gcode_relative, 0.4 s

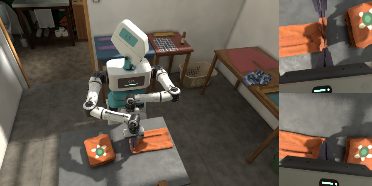R 529 -63 905, 7 -2 -100, 0 -100 2, 3. L 375 -56 904, 20 -5 -98, 0 -100 5, 3. Base. Camera 1205 -251 2069, -70 21 -68, 24 97 6

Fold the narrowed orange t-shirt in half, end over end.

T1 G91 G1 X0.8 Y37.2 Z3.8 A-0.9 B-1.6 C0.0 S0.0
T2 G91 G1 X-0.1 Y34.3 Z3.2 A-2.6 B-1.2 C0.5 S0.0
